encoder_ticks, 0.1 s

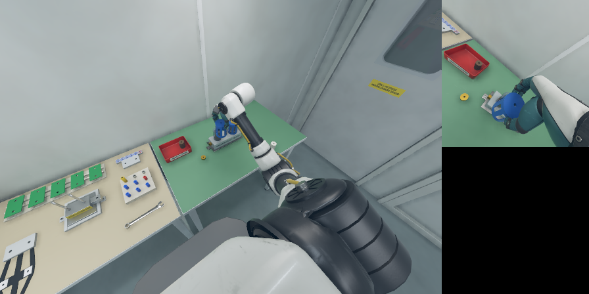R joints 22 31 109 31 -91 6, 511 -357 220, 0 -1 -100, 100 6 0, 52, tips 15 13 124, 24 80 125, 6 80 125, -10 41 57, -22 42 51. Torso joints 453. Base. Head -34 50. Camera 56 -47 701, 53 -36 -77, -56 -83 0
2300,2397,3291,2404,1010,2122,52,15,13,124,24,80,125,6,80,125,-10,41,57,-22,42,51,453,0,0,2048,1659,2617

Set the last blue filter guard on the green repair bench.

2159,2488,3322,2462,1137,2164,37,16,34,121,22,69,124,6,71,123,-11,43,56,-22,42,51,453,0,0,2048,1659,2617
